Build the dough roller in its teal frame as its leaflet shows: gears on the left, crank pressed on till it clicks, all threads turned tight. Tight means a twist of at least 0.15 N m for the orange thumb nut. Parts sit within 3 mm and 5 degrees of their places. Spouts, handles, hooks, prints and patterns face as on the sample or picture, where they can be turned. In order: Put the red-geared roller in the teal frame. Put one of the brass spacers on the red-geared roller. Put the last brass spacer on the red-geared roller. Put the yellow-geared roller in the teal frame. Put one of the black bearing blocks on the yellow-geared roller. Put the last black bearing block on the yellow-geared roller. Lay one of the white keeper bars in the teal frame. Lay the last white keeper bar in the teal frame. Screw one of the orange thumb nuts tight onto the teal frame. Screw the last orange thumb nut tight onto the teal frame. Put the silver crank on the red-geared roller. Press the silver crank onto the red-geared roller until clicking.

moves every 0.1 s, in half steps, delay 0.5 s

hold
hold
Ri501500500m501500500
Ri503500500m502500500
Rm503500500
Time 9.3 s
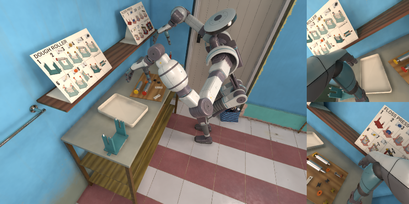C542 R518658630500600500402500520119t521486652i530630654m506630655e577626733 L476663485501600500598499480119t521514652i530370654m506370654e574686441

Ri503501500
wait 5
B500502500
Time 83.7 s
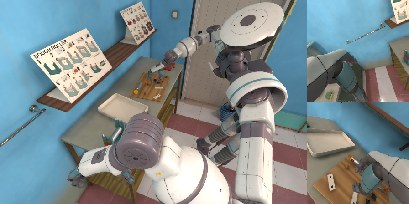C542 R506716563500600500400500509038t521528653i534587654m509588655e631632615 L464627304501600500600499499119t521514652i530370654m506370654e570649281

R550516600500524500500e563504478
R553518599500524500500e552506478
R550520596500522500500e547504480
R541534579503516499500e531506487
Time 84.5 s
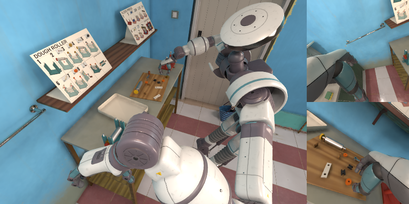C542 R528723606500600500409500541038t521528653i534587654m509588655e662635607 L464627304501600500600499499119t521514652i530370654m506370654e570648281

hold
R501500498
hold
R501502498t500503500i500499500m500498500
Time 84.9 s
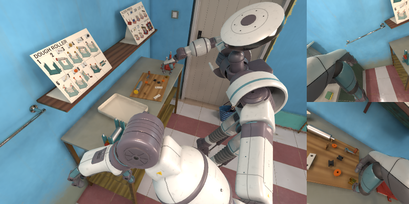C542 R535731618500600500413500549038t521528653i534587654m509588655e666636605 L464627304501600500600499499119t521514652i530370654m506370654e570648281

R496510499t500506500i500496500m500495500
R494518498m500495500
R496524499t500505500i500496500m500495500e493516501
R498526499500502500500t500504500i500496500m500495500e493516501
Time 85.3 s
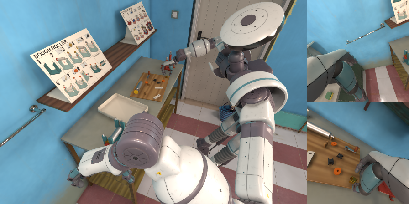C542 R535734619500600500413500550038t521528653i534587654m509588655e665636605 L464627304501600500600499499119t521514652i530370654m506370654e570648281

R500520500t500503500i500496500m500495500
R500512500t500503500i500496500m500495500
Rt500504500i500496500m500495500
R500502500t500504500i500496500m500495500
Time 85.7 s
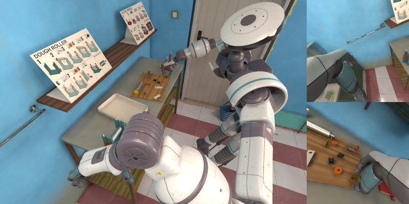C542 R535736618500600500413500550030t521533653i534584654m509584655e664636606 L464627304501600500600499499119t521514652i530370654m506370654e570648281

Rt500499500i500496500m500499500
Rt500501499i499500500m500499499
Rt500506498i499499499m500497498
Rt501511497i499498499m499495498
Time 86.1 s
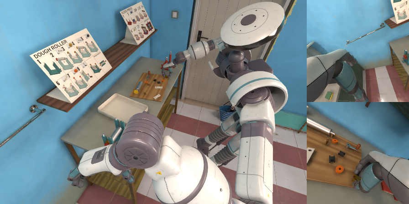C542 R534740618500600500414500551022t521537653i534579654m509578655e662639606 L464627304501600500600499499119t521514652i530370654m506370654e571648281

Rt501513497i500495499m499494498
hold
hold
Ri499495498
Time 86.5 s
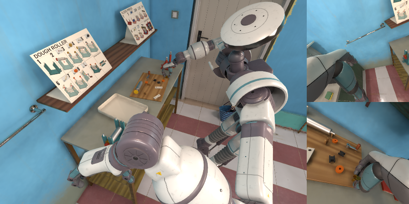C542 R534740618500600500414500551019t522537653i534576655m509576655e662639606 L464627304501600500600499499119t521514652i530370654m506370654e571648281

hold
hold
R500480500
R499458497
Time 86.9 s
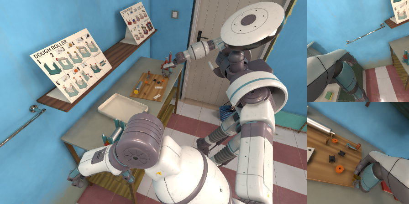C542 R534740618500600500414500551016t522539653i534577655m509575655e662639606 L464627304501600500600499499119t521514652i530370654m506370654e571648281

R493442484500496500500
R483440467500490500500e507488499
R466452439500482500500e489492506
R453468414500476500500e471496514
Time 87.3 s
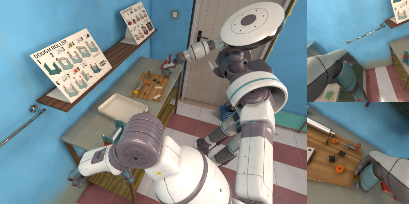C542 R534741618500600500414500551016t522539653i533577654m509575655e662639606 L464627304501600500600499499119t521514652i530370654m506370654e571648281

R447476401500472500500e451494519
R448480399500472500500e444492521
R446478399498472499500e439490523
R449478397498472499500t500510498e435494521
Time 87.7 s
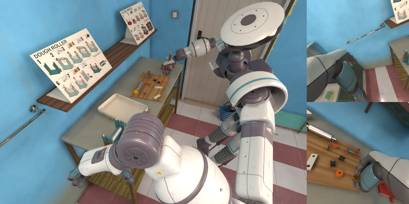C542 R533730615500600500412500548016t522539653i533577654m509575655e664636606 L465627304501600500600499499119t521514652i530370654m506370654e570648281

R448476399500472500500e427494520
R448480399500472500500e425494520
R446478399497472501500
R449480397498472499500
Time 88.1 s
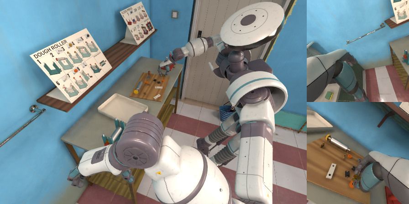C542 R523724596499600501405499531016t522539653i533577654m509575655e656634609 L464627304501600500600499499119t521514652i530370654m506370654e570648281

R448476399500472500500
R448478399500472500500
R448478399497472501500
R448478399497472501500
